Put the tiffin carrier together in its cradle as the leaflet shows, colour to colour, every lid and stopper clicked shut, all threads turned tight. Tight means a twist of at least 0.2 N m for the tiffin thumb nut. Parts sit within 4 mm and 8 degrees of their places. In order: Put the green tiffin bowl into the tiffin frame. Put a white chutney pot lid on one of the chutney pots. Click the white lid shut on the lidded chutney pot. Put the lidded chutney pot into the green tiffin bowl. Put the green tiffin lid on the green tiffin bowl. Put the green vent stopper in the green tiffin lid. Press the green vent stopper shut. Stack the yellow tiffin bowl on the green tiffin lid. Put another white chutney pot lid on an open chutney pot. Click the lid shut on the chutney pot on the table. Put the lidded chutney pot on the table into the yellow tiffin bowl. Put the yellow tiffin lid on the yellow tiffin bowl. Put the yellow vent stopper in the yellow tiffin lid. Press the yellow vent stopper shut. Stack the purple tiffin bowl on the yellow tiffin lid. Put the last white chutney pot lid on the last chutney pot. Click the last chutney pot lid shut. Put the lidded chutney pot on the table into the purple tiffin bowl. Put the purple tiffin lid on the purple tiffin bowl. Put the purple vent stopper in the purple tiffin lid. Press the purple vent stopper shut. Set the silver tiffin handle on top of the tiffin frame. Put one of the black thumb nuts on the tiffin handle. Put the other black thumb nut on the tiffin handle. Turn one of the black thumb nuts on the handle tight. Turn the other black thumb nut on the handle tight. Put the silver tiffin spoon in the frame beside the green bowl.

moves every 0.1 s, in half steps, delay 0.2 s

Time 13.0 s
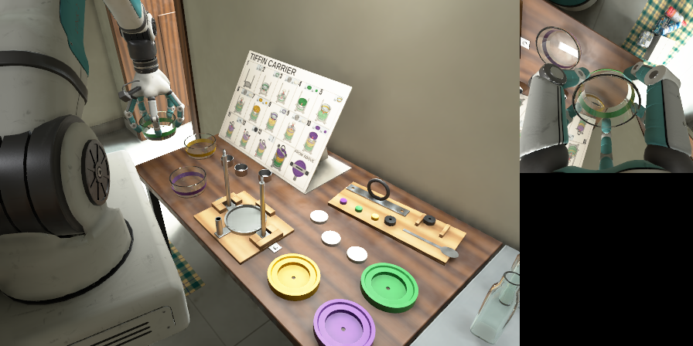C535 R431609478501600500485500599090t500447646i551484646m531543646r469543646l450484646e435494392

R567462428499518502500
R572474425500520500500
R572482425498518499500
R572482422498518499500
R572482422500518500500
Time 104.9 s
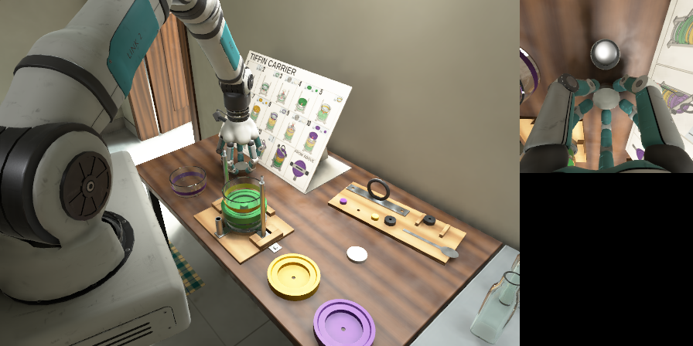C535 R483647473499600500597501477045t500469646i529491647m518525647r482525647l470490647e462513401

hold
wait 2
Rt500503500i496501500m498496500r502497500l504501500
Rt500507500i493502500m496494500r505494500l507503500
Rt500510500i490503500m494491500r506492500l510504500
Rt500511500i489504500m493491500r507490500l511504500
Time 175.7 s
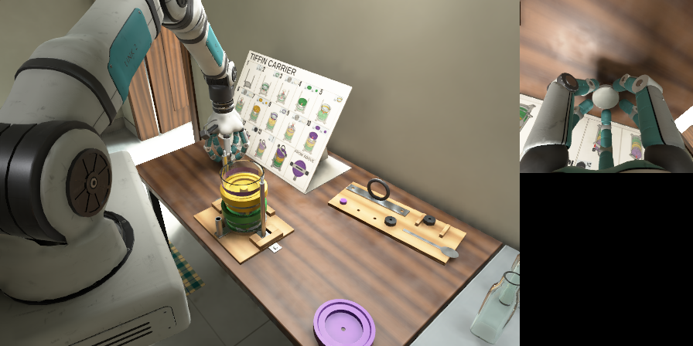C535 R473645485500600500488500599047t500468647i530490647m518525647r481525647l470491647e456520406

R500498497
hold
Rt500502500i498500500m499499500r501499500l502500500
Rt500505500i495502500m497496500r503496500l505501500
Rt500509500i492503500m495493500r505493500l508502500
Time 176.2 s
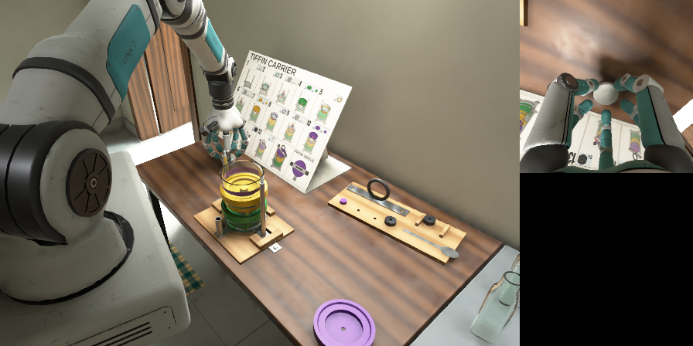C535 R473645485500600500488500599046t500469647i529490647m518525647r482525647l470491647e456519406

Rt500511500i490503500m493491500r507491500l510503500
Rt500507500i494502500m496495500r504495500l506502500
Rt500507497i489503495m493491495r507491495l511504495
Rt500501500i498500500m499499500r501499500l501501500
Rt500503500i497501500m498497500r502497500l503501500
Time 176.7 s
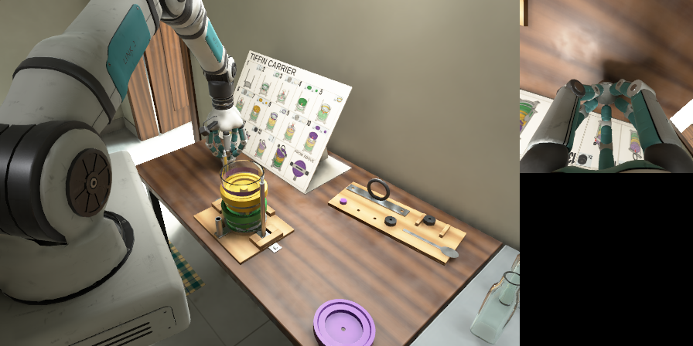C535 R473645485500600500488500599021t500481645i517494645m511515645r489515645l482494645e456519406

Rt500504499i495502498m497496498r503495498l505502498
Rt500515491i480507487m488483487r513483487l520506487
Rt500500501i500500501m500500501r500500501l500500501
Rt500503499i496501498m498497498r502497498l504501498
Rt500496502i504499503m502503503r497503503l495499503
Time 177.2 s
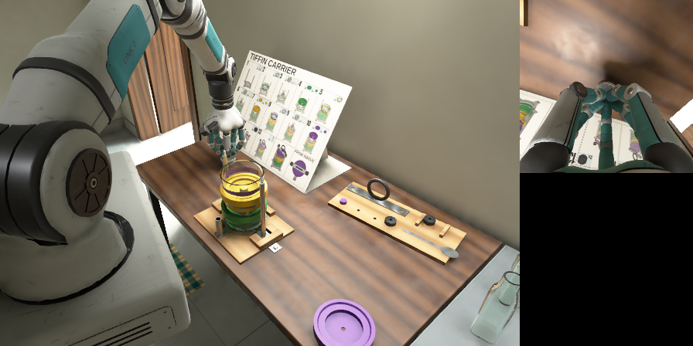C535 R473645485500600500488500599009t500486644i511496643m507510643r493509643l489496643e456519406

Rt500497502i504499503m502503503r497504503l496499503
R500500497
R500508497i504499502
R498518499
R498524499
R498532496
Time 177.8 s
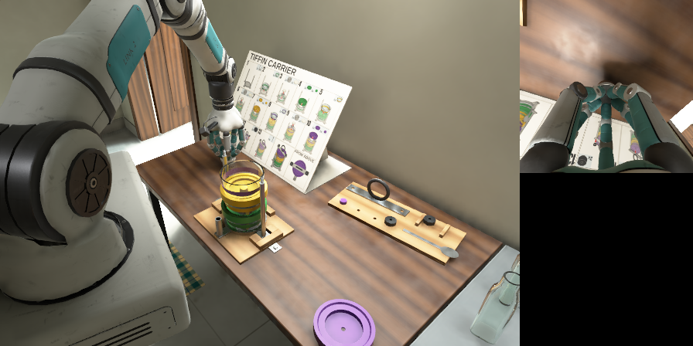C535 R473646485500600500488500599017t500483647i516495646m510513646r490513646l484495646e456520406

R498532496
Ri501500501m501503501
Rl498500501
Ri501500502m502503502r499503502
R499528494t500498502m502504502r498503502l498500502
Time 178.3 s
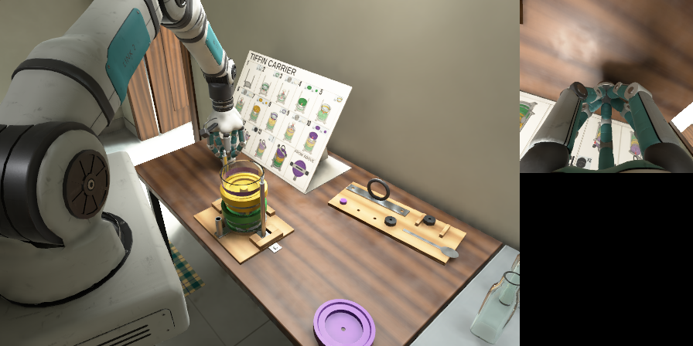C535 R473646486500600500488500599015t500484646i515495646m509512645r491512646l485495646e456522407

R499512494t500497502i502500502l497500502
R500496497m502504502
R500484510500500500500t500496502i502499502r498503502l497499502
R503476525i502499501
R504476537t500500499m500499500r500500499l500499500
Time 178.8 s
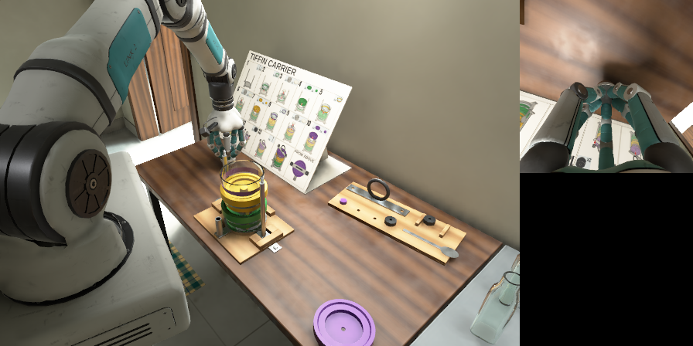C535 R473644488500600499488500599021t500482648i517495648m511516647r489515647l483495648e456521406

R504484537t500501499i499500499m499498499r501499499l501500499
R501492521t500502499
hold
R498496499
hold
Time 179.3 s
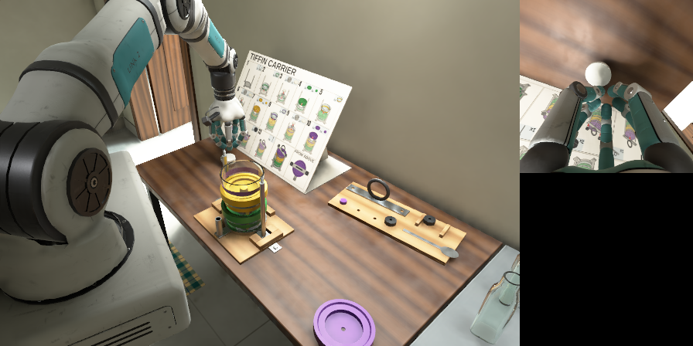C535 R474642494500600500488500599019t500483647i516495647m510514647r490514647l484495647e456526408

Rt500489500i503499500m506509500r494509500l490497500
Rt500481500m506508499r494508499l490497499
Rt500477502m506508499r494509500l490497499
Rt500473502m508510500r494507500l488496500
Rt500471500m508510501l486495501
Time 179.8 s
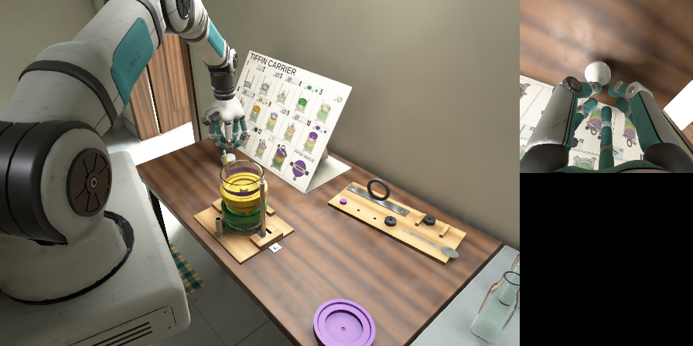C535 R474642494500600500488500599040t500467647i519494647m515521646r485521646l475492646e456526408

Rt500475498l485495501
Rl485495501
Rl486495500
Rt500498500
hold
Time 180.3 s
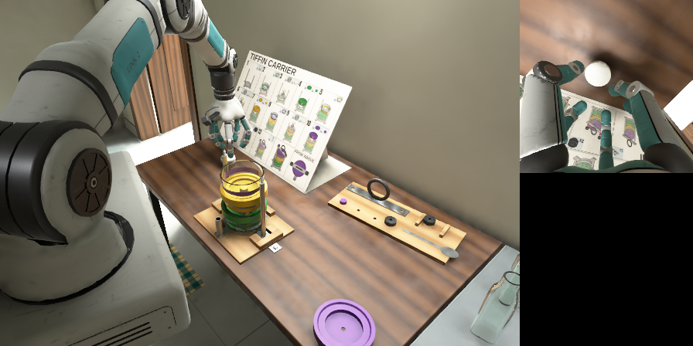C535 R474642494500600500488500599074t500435646i519494647m523531647r481526646l454485647e456526408

hold
hold
R501510498l499500500
R502522501
R500528500
R500526497
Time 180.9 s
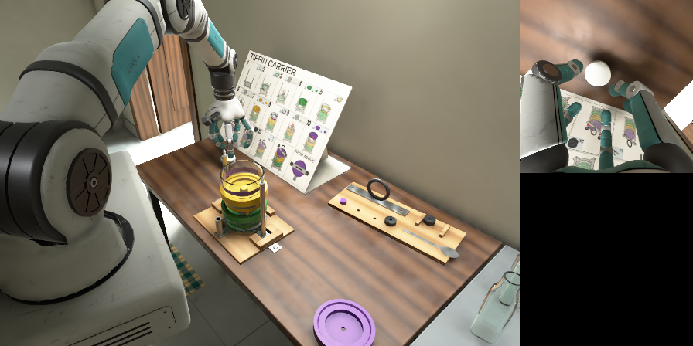C535 R474644494500600500488500599075t500434647i519494647m523531647r481526646l450483647e457528409

R500514497
hold
hold
hold
hold
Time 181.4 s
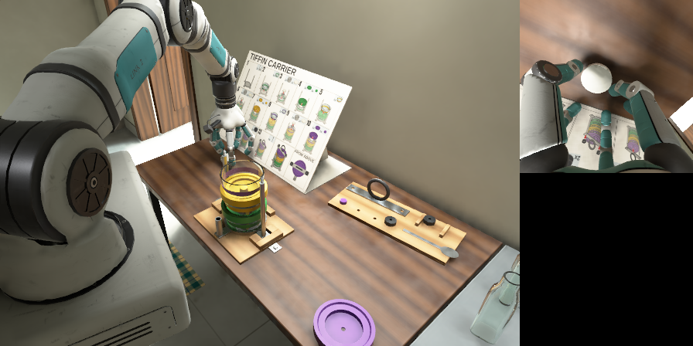C535 R474648495500600500488500599075t500434647i519494647m523531647r481526646l450483647e457531409

Rt500504500
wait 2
Rt500504500
Rt500504500
Rt500504500
Rt500504500
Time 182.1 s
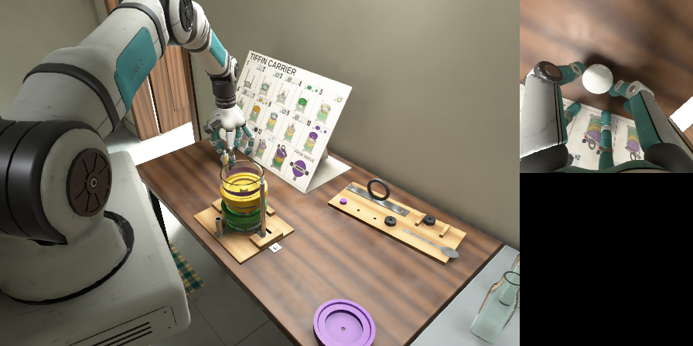C535 R474648495500600500488500599072t500439647i519494647m523531647r481526646l450483647e457531409

Rt500504500i500498500
hold
Ri500498500
hold
hold
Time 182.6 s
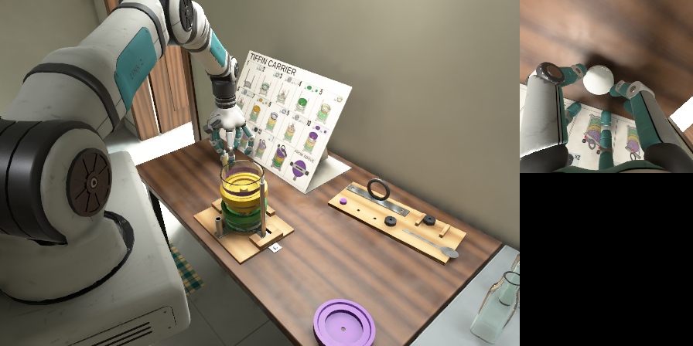C535 R474648495500600500488500599070t500442647i520495647m523531647r481526646l450483647e457531409

R498484496
R498468496
R500448497
R499432494500504500500
R503416484500510500500
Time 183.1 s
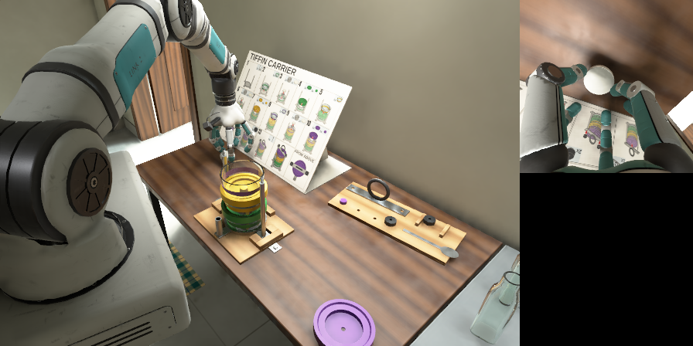C535 R474644494500600500488500599070t500442647i520495647m523531647r481526646l450483647e457527408

R506408471500514500500
R512410453500516500500
R516418436499520502500
R520432421497524500500
R521444411498524499500
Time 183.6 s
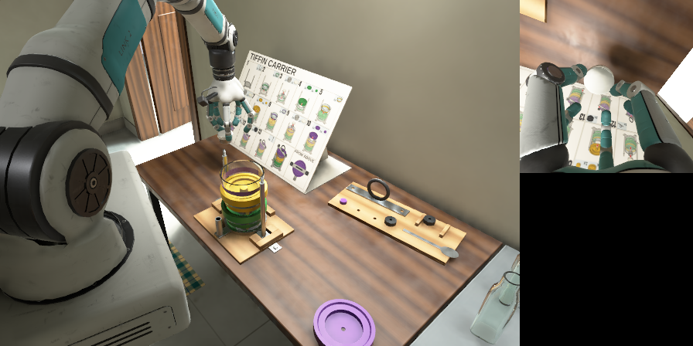C535 R476622487500600500499500600070t500442647i520495647m523531647r481526646l450483647e457505398

R523454405500524500500
R524456404499526502500
R526458405497526500500
R523458405497526500500
R523456405500526500500
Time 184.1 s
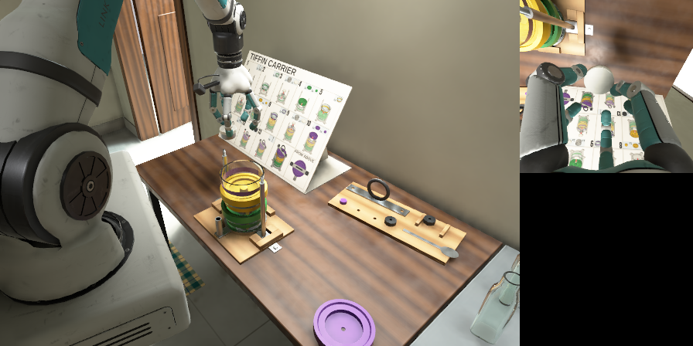C535 R482608463500600500523500597070t500442647i520495647m523531647r481526646l450483647e458485381

R523456405500524500500
R523460405497522500500
R523466408497518500500
R523478418498514499500
R517492431498512499500
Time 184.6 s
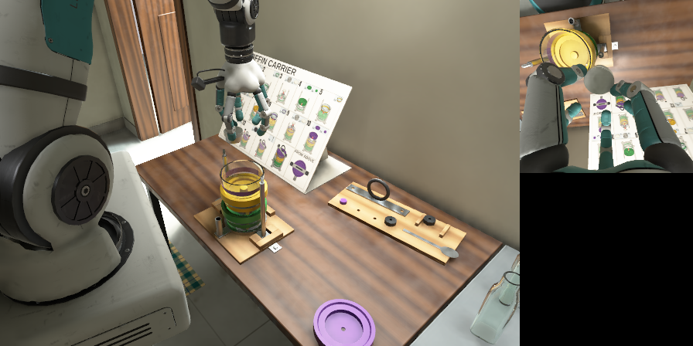C535 R489597438499600500544500590070t500442647i520495647m523531647r481526646l450483647e456473361

R511510455
R505520475499504502500
R500514490
R501504496
hold
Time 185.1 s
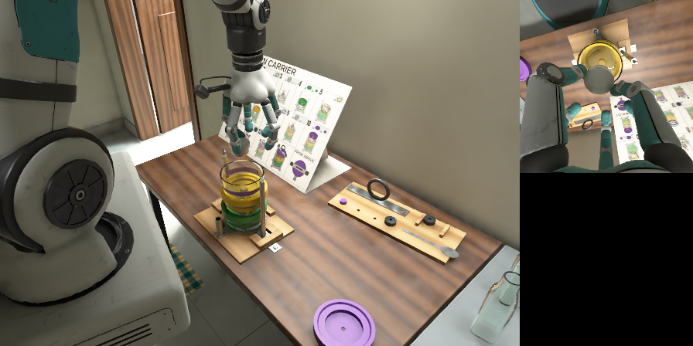C535 R492599425499600500551501586070t500442647i520495647m523531647r481526646l450483647e456471356

hold
hold
R500508500
R502522501
R500536500
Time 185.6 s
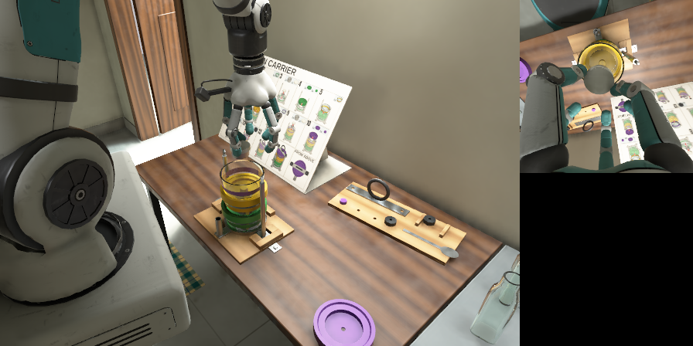C535 R492599425499600499551501586070t500442647i520495647m523531647r481526646l450483647e456471356

R500546500
R498554499
R498556499
R500546497501500498500
R500534497
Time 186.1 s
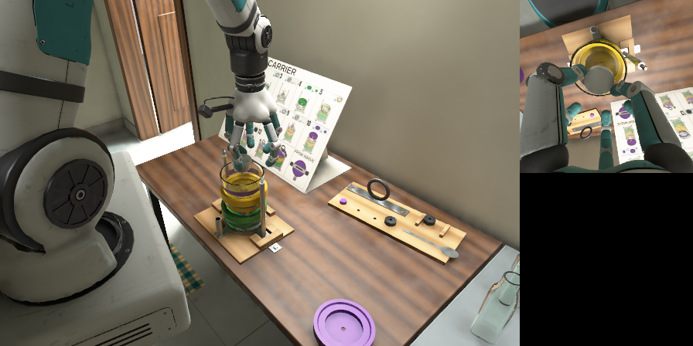C535 R492611425499600499551501586070t500442647i520495647m523531647r481526646l450483647e460475364

R498524496
R498518496
hold
hold
hold
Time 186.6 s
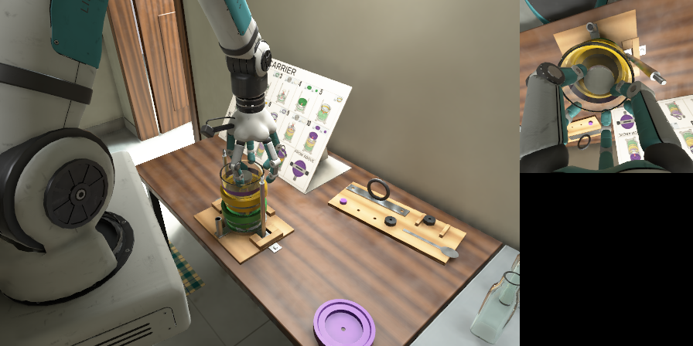C535 R492620425500600500551501586070t500442647i520495647m523531647r481526646l450483647e462478368

hold
Rt500497500
hold
Rt500497500
Rt500497500
Rt500497500
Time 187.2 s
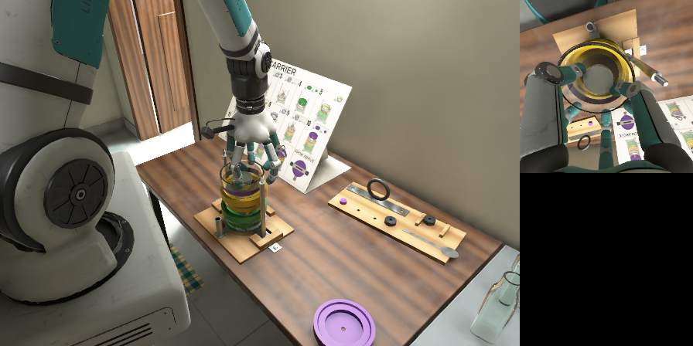C535 R492620425500600500551500586072t500438647i520494647m523531647r481526646l450483647e462478368

Rt500497500
Rt500497500
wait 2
R498486499
R498470499
R500452497
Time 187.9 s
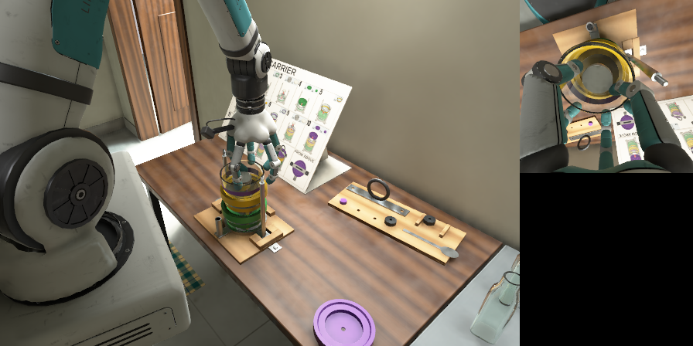C535 R492619425500600500551501586075t500434647i520493647m523531647r481526646l450483647e462478367

R500438497
R500428497
R500428497
R500442497
R498460499
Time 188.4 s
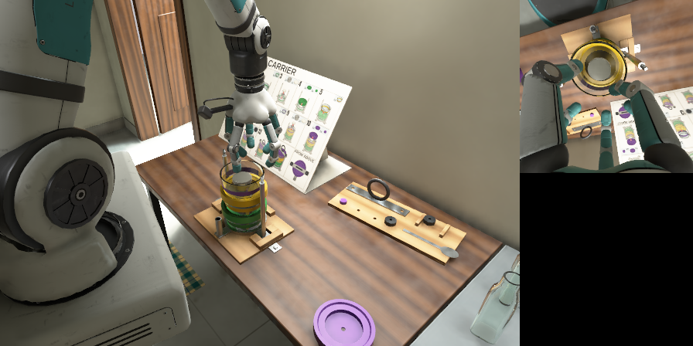C535 R492602425500600500551500586075t500434647i520493647m523531647r481526646l450483647e457472358

R500480500
hold
R500498497
hold
hold
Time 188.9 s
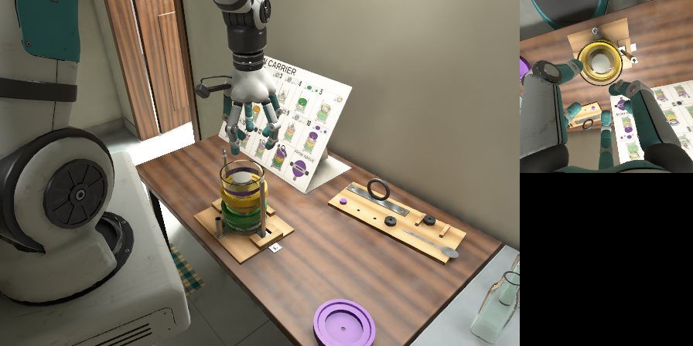C535 R492597425500600500551501586075t500434647i520493647m523531647r481526646l450483647e456470355

hold
hold
R498514499
R498530499
R498550499
R498560499
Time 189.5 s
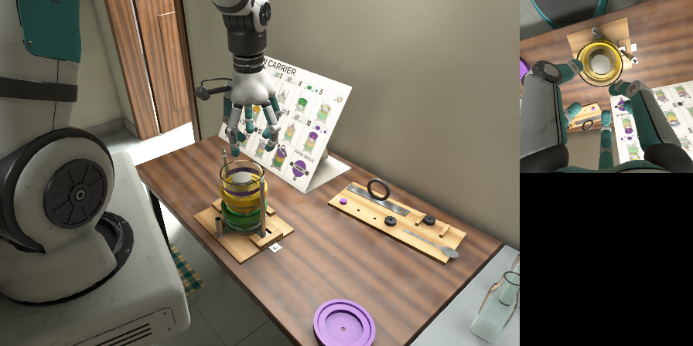C535 R492601425500600500551501586075t500434647i520493647m523531647r481526646l450483647e457471357

R500556497
R500542497
R498534496
R498530496
R498526496
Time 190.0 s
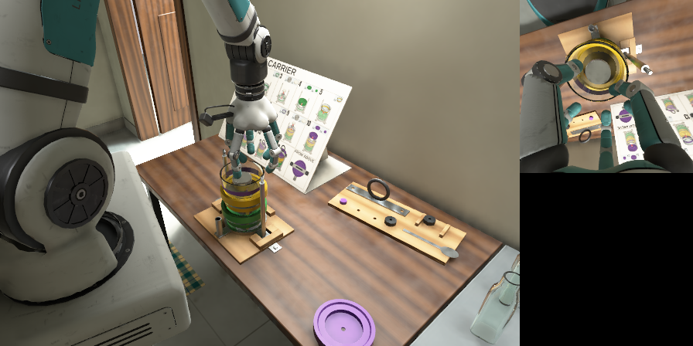C535 R492614426500600499551501586075t500434647i520493647m523531647r481526646l450483647e461476365

R500522497
R500514497
hold
hold
hold
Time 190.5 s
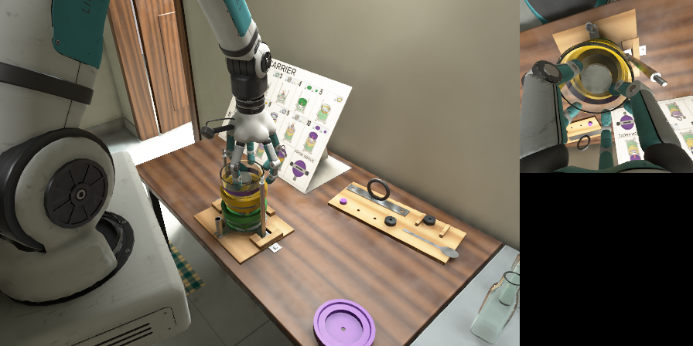C535 R492620425500600500551500586075t500434647i520493647m523531647r481526646l450483647e462478368

Rt500504500
hold
hold
Rt500504500
Rt500504500
Rt500504500
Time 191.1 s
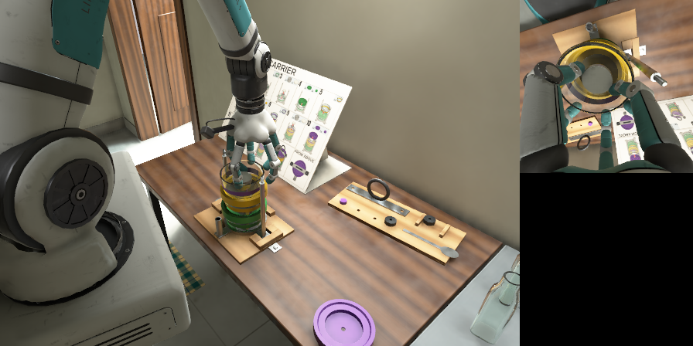C535 R492620425500600500551500586072t500438647i520493647m523531647r481526646l450483647e462478368

Rt500504500i499499500
Rt500504500
hold
hold
R498496499t500502500
R498494499
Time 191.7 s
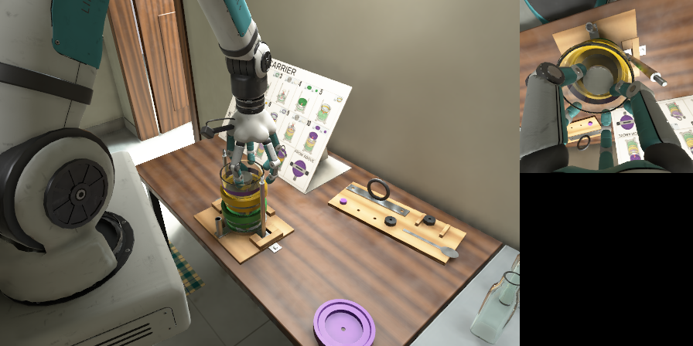C535 R492620425500600500551500586070t500441647i520494647m523531647r481526646l450483647e462478368

R501496498
R506498499
R504500498
R503502497
hold
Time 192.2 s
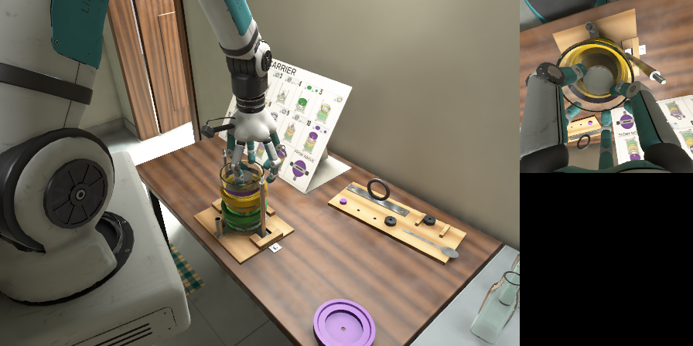C535 R493619426500600500551500586070t500441647i520494647m523531647r481526646l450483647e463478368

hold
hold
Rt500497500
hold
Rt500497500
Rt500497500
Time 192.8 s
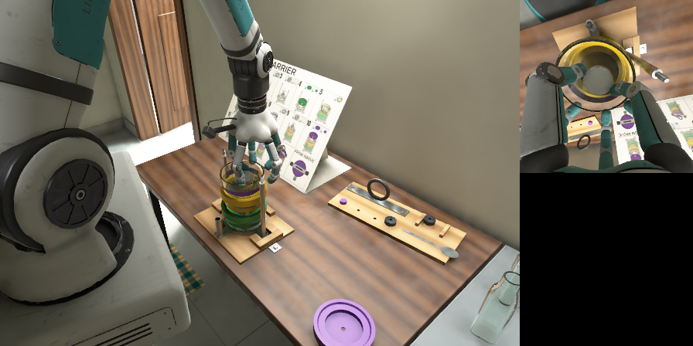C535 R493620426500600500551501586072t500438647i519493647m523531647r481526646l450483647e463478368

Rt500497500
Rt500497500
Rt500497500
Rt500497500
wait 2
R498486499
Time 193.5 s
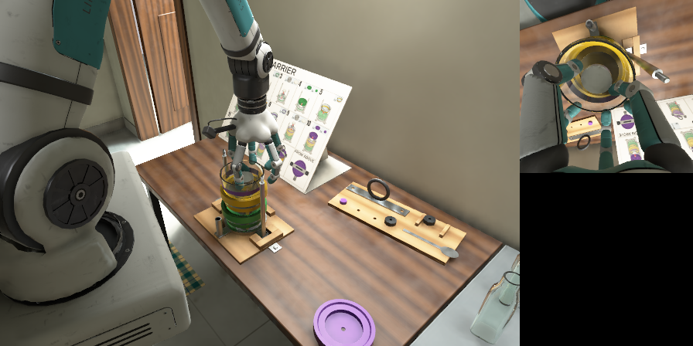C535 R493620426500600500551500586076t500433647i519493647m523531647r481526646l450483647e463478368

R498470499
R500450497t500501500
R498438496
R500428497
R500428497
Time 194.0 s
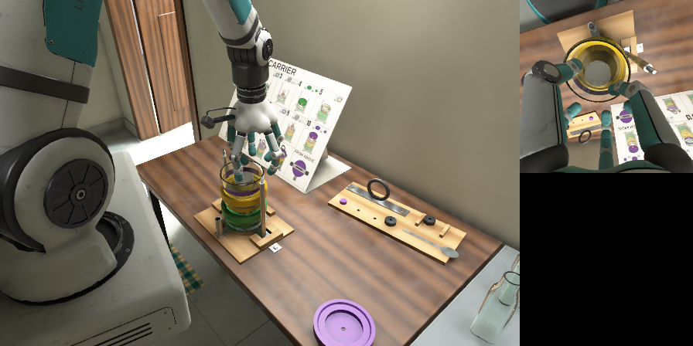C535 R493608426500600500551500586075t500433647i519492647m523531647r481526646l450483647e460474363

R500442497
R498460499
R500478500
hold
hold
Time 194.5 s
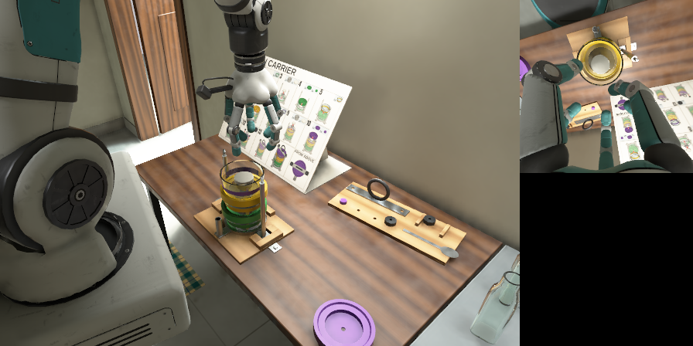C535 R493597426500600500551500586075t500434647i519492647m523531647r481526646l450483647e456471356

hold
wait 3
R506504479t500513500i532491500m509513500r488518501
R517508457500498500500t500509500i535490500m511515500r486520501l496499500
R530514434500496500500t500503499i535490499m512517500r485521500l493498500
R537518417500496500500t500494500i523493499m509513500r489515499l490497500
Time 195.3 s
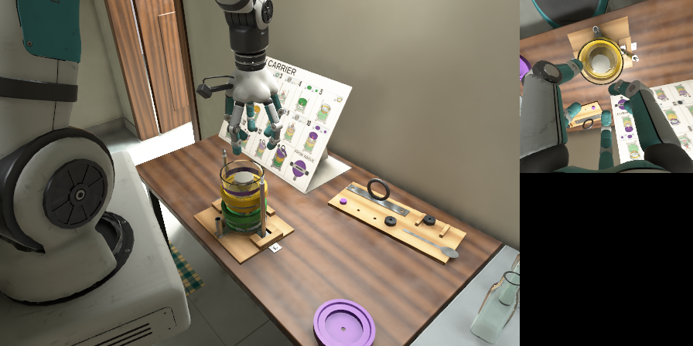C535 R495598422500600500550501586085t500442647i538487648m529539647r473537648l449483647e456470354

R543522406500494500500t500490500i516495499m508511500r491512499l489496500
R544522402500492500500l491497500
R544524402498492499500
R544524402498490499500
R544524402498490499500
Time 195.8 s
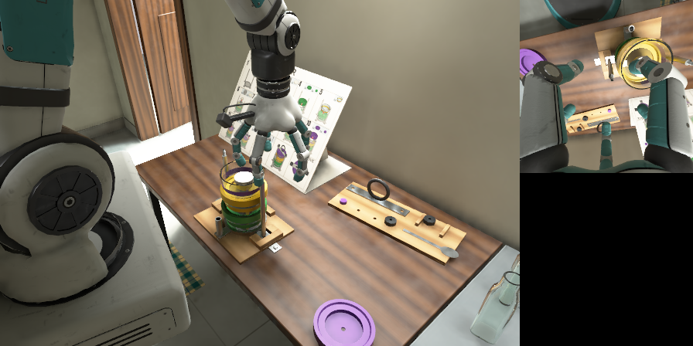C535 R505604400499600500546500589117t500433647i563479647m539554647r461554647l437479647e459468346

R545522400498490499500
R547522401498490499500
R546524403500490500500
R544526402498490499500
R546528403500492497500
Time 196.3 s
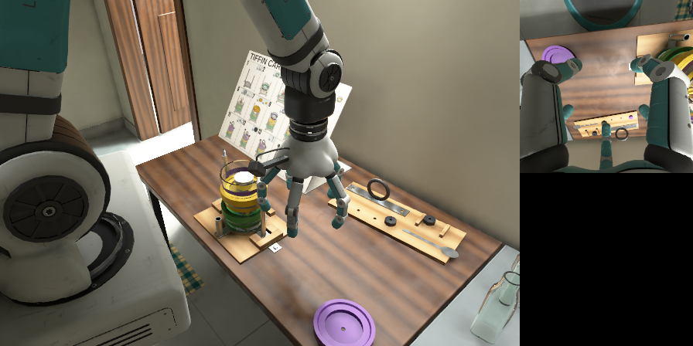C535 R519612371499600500536500593119t500432647i564479647m540554647r460555647l435479647e465469340

R542540408498492499500
R537556417498492499500
R532572436498492499500
R523582456498494499500
R510572475498496499500
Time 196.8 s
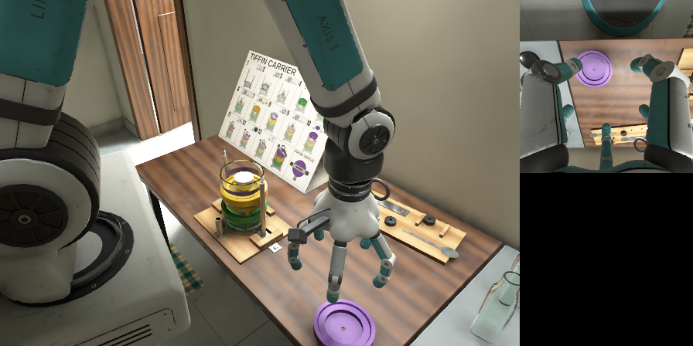C535 R529623350499600500529500596119t500432647i564479647m540554647r460555647l435479647e480474335

R503552490
R500526497
hold
hold
hold
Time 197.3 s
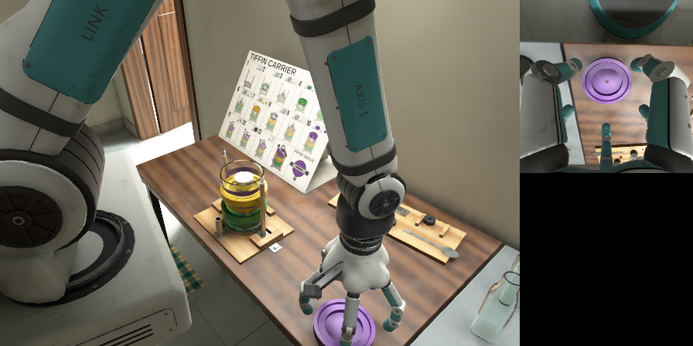C535 R531637345500600500527501596119t500432647i564479647m540554647r460555647l435479647e491481336

hold
hold
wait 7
R498514499
R497532500
R499548502
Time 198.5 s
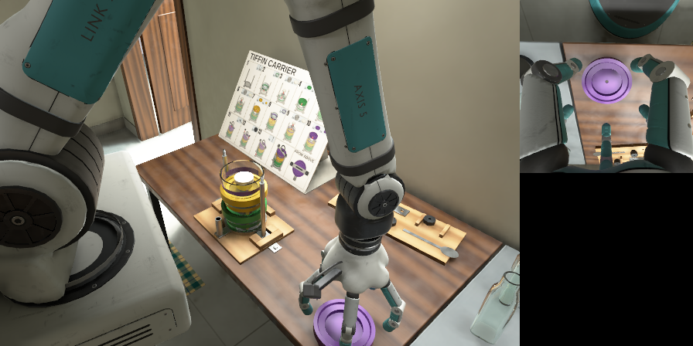C535 R531639345500600499527501596119t500432647i564479647m540554647r460555646l435479647e492482337

R500556500
R500552497
R497538497
R498518499
hold
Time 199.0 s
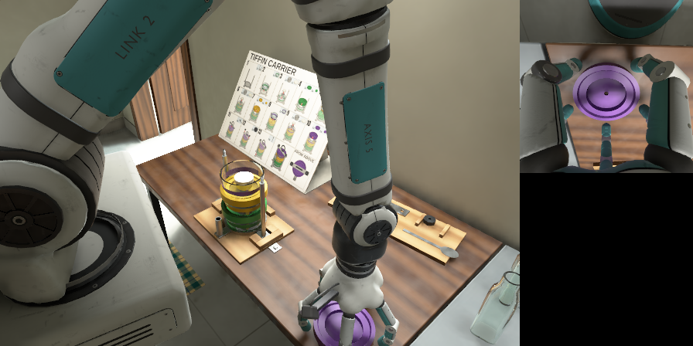C535 R531651345499600499527501596119t500432647i564479647m540554647r460555647l435479647e502491339

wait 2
Rt500505500i497501500m498498500r502497500l503501500
Rt500508500i493502500m496495500r504494500l506502500
Rt500511500i490503500m494493500r506492500l509503500
Rt500509500i490503500m494491500r506491500l510504500
Rt500496500i495502500m498496500r501500500l504502500
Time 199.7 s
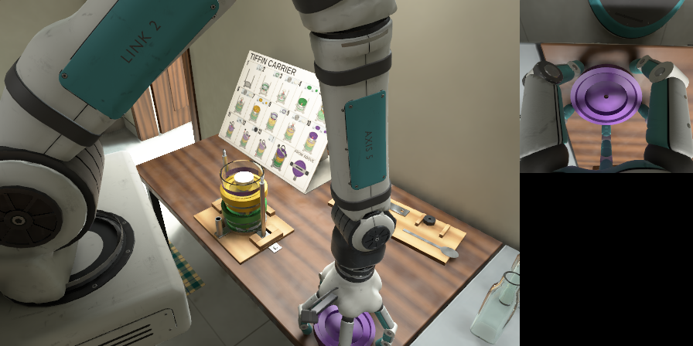C535 R531652345500600499527501596107t500439647i559481647m537551647r463550646l440480647e503492339

Rt500497500m498497500r503496500l503501500
Rt500505499i487505499m492489499r509488499l513504499
Rt500514499i477508497m486481497r515480497l523507497
Rt500515498i474509496m485479496r516478496l525509496
hold
R498500499
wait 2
R498480499
R498458499
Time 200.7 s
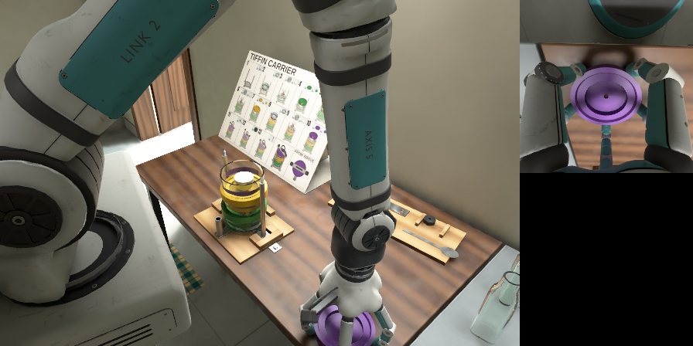C535 R531652345500600499527501596102t500440647i556481647m535547647r465548647l444480647e503492339

R500430497
R498410499
R498398499
R497394500
R492396509
